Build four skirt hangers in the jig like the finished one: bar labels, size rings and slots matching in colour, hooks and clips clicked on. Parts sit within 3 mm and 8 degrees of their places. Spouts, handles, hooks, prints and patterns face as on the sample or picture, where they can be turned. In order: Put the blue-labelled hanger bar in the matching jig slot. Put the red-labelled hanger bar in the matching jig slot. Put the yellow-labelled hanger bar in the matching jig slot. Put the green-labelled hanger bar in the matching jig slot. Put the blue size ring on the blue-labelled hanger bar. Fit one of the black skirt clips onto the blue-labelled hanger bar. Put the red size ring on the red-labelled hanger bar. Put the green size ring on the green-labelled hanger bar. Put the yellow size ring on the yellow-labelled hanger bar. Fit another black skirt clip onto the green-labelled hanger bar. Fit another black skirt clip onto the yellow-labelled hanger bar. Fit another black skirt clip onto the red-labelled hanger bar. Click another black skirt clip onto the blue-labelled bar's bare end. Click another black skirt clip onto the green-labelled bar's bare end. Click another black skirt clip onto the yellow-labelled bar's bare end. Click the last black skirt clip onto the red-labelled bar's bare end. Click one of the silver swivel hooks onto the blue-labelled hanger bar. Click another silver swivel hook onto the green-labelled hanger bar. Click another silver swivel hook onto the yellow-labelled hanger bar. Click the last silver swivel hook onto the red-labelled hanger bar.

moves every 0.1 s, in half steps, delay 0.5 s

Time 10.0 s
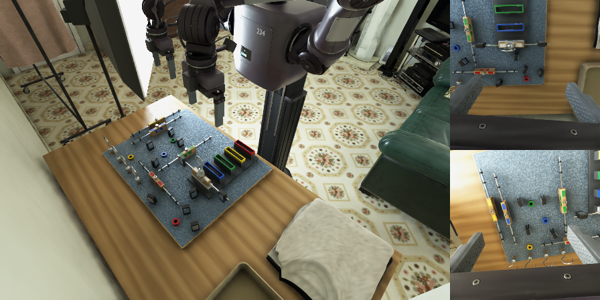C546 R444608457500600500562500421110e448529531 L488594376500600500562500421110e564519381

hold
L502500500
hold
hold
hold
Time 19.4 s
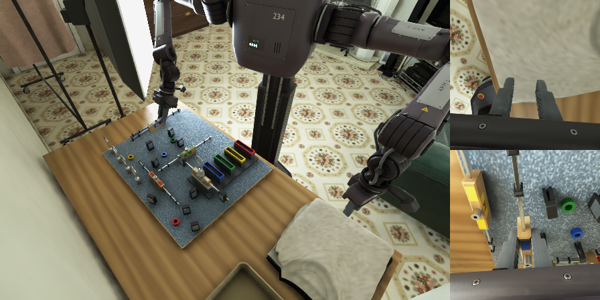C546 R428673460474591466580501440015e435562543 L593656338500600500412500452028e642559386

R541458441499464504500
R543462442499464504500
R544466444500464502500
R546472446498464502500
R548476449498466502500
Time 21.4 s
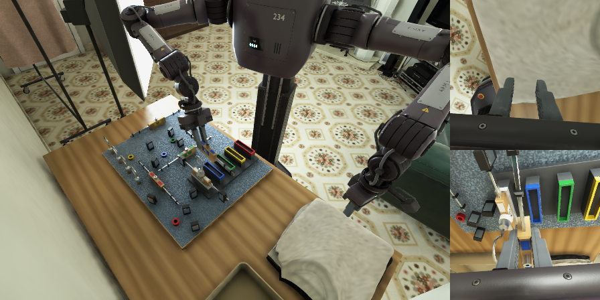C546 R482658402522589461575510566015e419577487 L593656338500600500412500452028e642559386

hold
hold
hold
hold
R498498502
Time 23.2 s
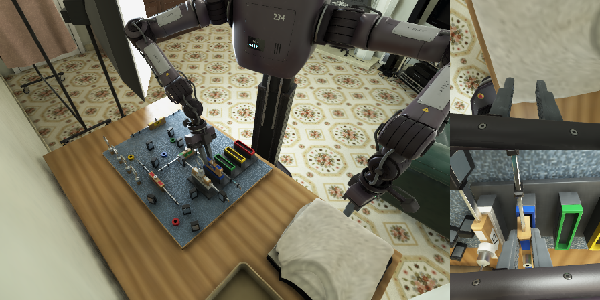C546 R485676401524589462571511570015e422586481 L593656338500600500412500452028e642559386

R498510502512500492500
R498510500512500492500
R498506500507500495500
R500500502503500496500
R500498502
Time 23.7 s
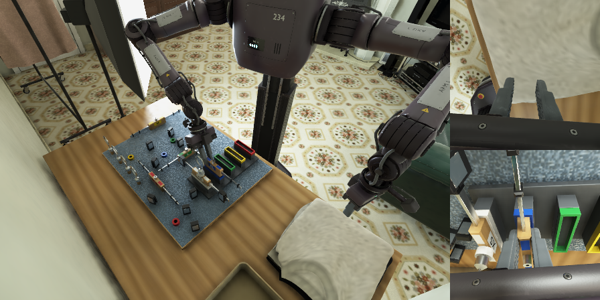C546 R485676401525590463571509570015e422586481 L593656338500600500412500452028e642559386

hold
hold
R500498502500500500512
hold
hold
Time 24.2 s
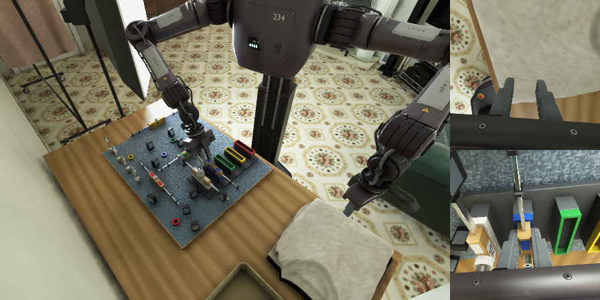C546 R485678401530591470571500570015e423587478 L593656338500600500412500452028e642559386

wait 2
R500490502
R498478502500500502503
R494458501
R484442499504500503500e493468496
R455442491509500508500e495462487
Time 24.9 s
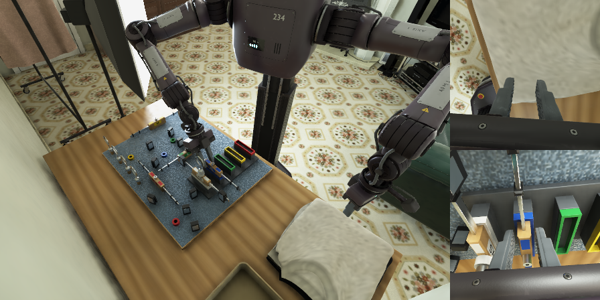C546 R485678401530591470571500570027e423587478 L593656338500600500412500452028e642559386

R428454483512500513500e498462479
R411478477516500513500e505472466
R403500476517502516500e511482455
R403516476517502518500e514486454
R405524476517500518500
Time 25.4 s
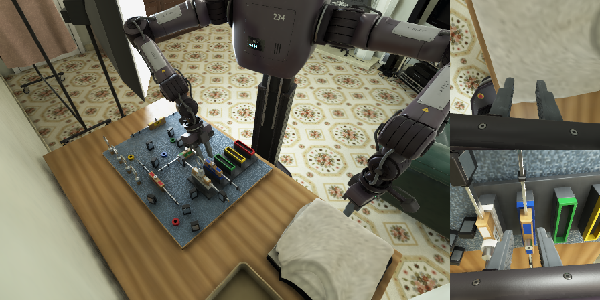C546 R482668400527592472571500570030e422580478 L593656338500600500412500452028e642559386

R408532479517500516500
R413534478515500515500
R424538482513500515500
R441536488510500512500
R462528494505500507500
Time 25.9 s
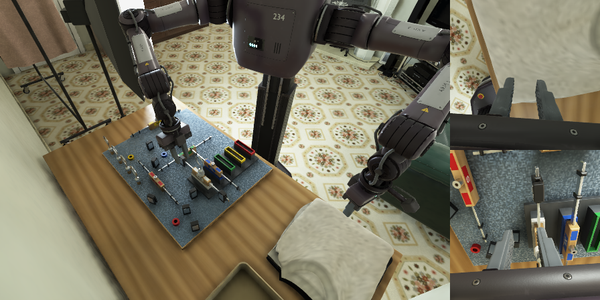C546 R456667393513598486572500570030e424575467 L593656338500600500412500452028e642559386

R482520498501500504500
R494510501
hold
R499498504500502500500
hold
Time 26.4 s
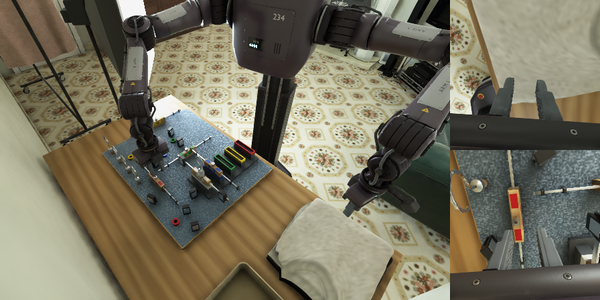C546 R436676387501600499572500570030e431577455 L593656338500600500412500452028e642559386

R500502502500500500500
R502512502
R501524504
R499534506
R499540504
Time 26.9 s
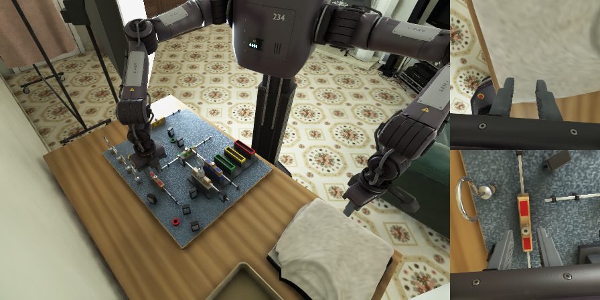C546 R434678387500600500572500569030e431578455 L593656338500600500412500452028e642559386

R499534504
R500520502
R499508504
R501502504
hold
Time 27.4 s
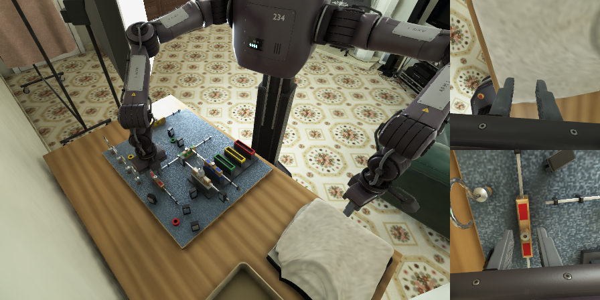C546 R434685387500600500572500569030e433582453 L593656338500600500412500452028e642559386

R500498502500500500470
hold
hold
hold
hold
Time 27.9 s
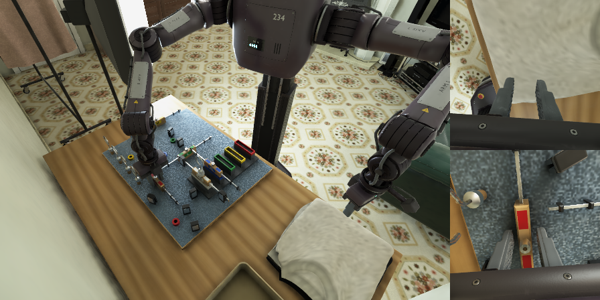C546 R435689387500600500572500569030e434584453 L593656338500600500412500452028e642559386

hold
hold
hold
R499488504
R501474504
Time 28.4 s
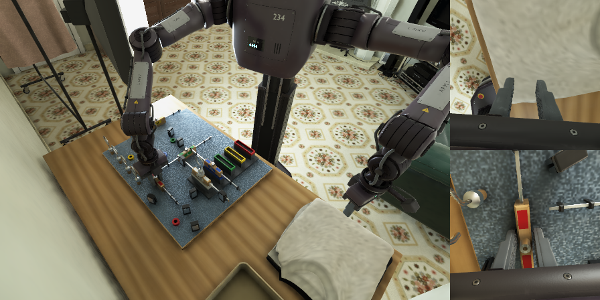C546 R435689387500600500572500569016e434583452 L593656338500600500412500452028e642559386

R503450505
R507430506e486462507
R516414510e483454511
R527406516e483454515
R541406521500500500500e486444518
R552412527498500502500e491428512 Le493492494
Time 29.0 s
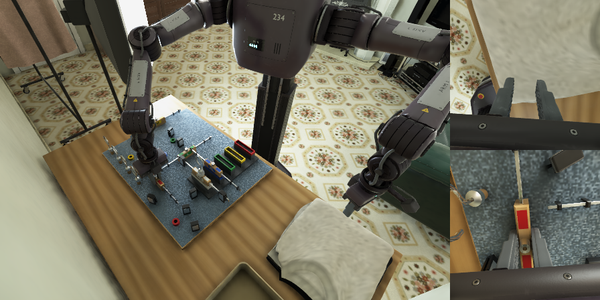C546 R435687387500600500572500569015e433582453 L593656338500600500412500452028e642559386

R563424532e498422508
R572436538e503432505
R580446539500500500500e505450503 Le495504493
R586456540498500502500e509460498
R587468543e515464489
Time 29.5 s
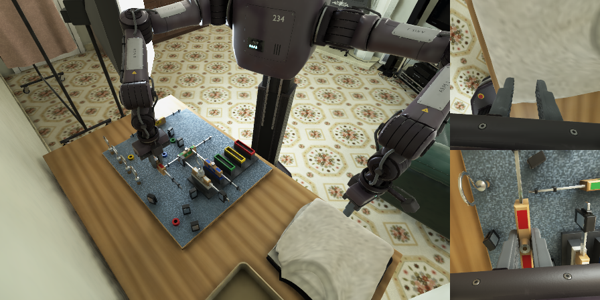C546 R442661390499600499572501569015e427564460 L593656338500600500412500452028e642559386

R591476544498498500500e513476484
R593486544498498500500e519478475
R593494544498500502500e530474463
R591504546498500502500e534488456
R591512546498500502500e535502450
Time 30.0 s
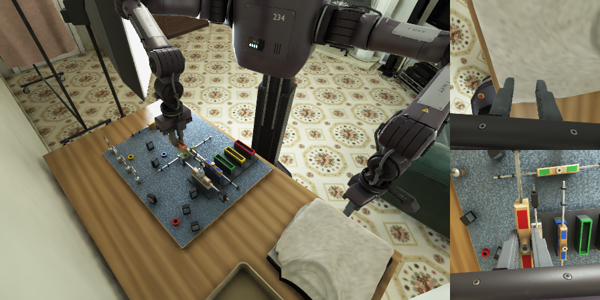C546 R461647400498600497572504569015e428552461 L593656338500600501412500452028e643560386

R591520544498500502500e541514441
R589528543e552522435
R585540542498500500500e559530435
R580550539496498501500e567540434
R570564535e568550441
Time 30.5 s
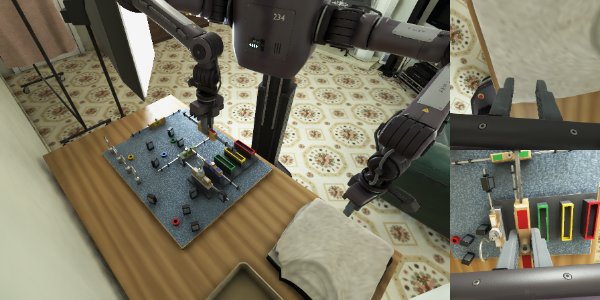C546 R487644411496600495571506570015e434545454 L593656338500600500412500452028e642560386

R559574529498500500500e563558452
R541572521e545556469
R521566515498500500500
R509548508
R503528505e500530498
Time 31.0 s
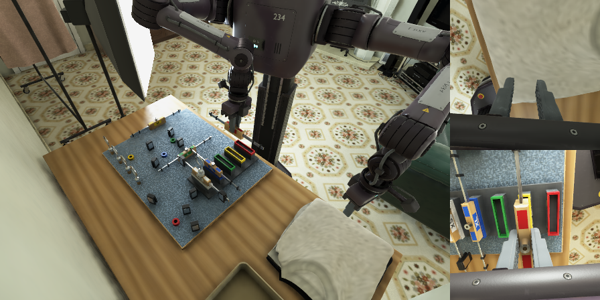C546 R513656424494600492571510570015e454555432 L593656338500600500412500452028e642560386

R501512504e495522503
hold
hold
hold
R500502502
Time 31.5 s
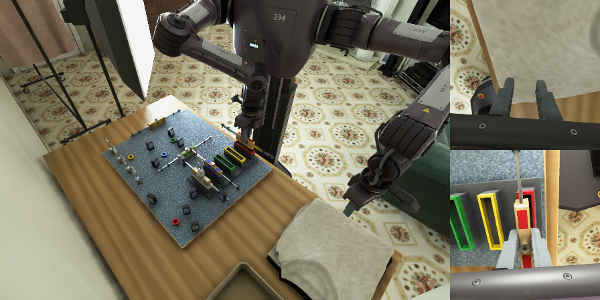C546 R522672427494599491571510570015e462566427 L593656338500600500412500452028e642560386

R498508502
R500510502
R500508502
R498504508
R498502512
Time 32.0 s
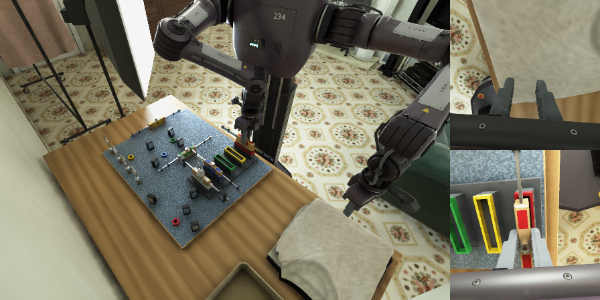C546 R522674427494599491571510570015e462569428 L593656338500600500412500452028e642560386

R498502510
R501502506502500498500
R499508504509500496500
R500510502512500492500
R500508500510500492500
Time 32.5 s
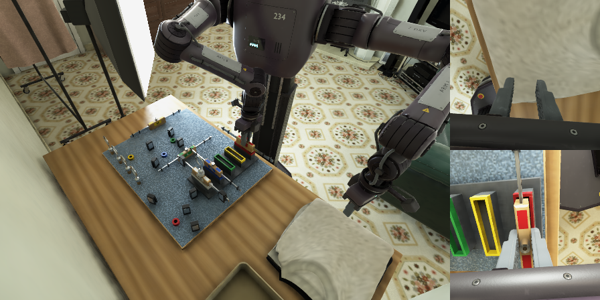C546 R522676428494599491571510570015e462571428 L593656338500600500412500452028e642559386

R500506500508500493500
hold
hold
hold
hold
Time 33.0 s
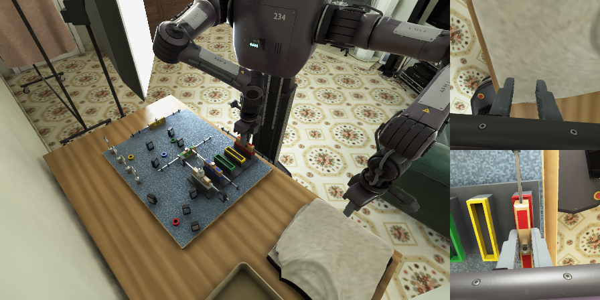C546 R521678428498600497571503570015e459572429 L593656338500600500412500452028e642560386

R498500502
hold
hold
R500502502500500500512
hold
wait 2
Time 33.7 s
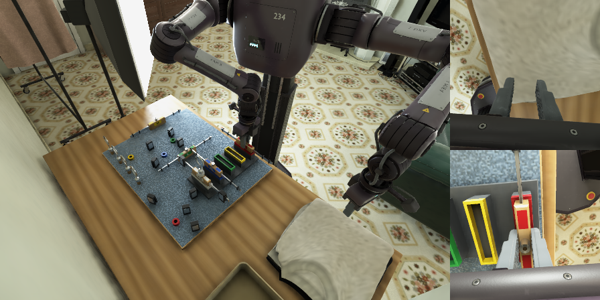C546 R522679428500600500571500570015e458572430 L593656338500600500412500452028e642559386

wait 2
R499492504
R499482504
R490472510500496500503
R475462523500488500500
R457462540500480500500e461460522
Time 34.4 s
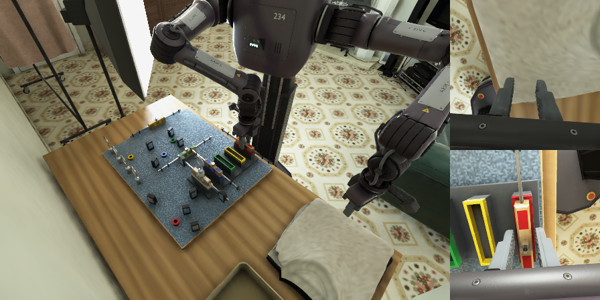C546 R522679427500600500571500570027e458573430 L593656338500600500412500452028e642560386

R439474555500470500500e448462534
R430484561500466500500e439470546
R426490560500466500500e435472558
R426494558500464500500e428490573
R425496554500464500500e416514597
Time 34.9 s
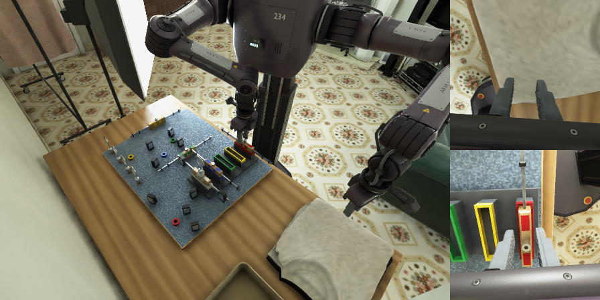C546 R516672432500600500565500576029e452566433 L593656338500600500412500452028e642560386

R424500551500464500500e412532627
R422502551500464500500e421536651
R423502547500464500500e438534667
R421504545500464500500e465530677
R417504544500464502500e490516672
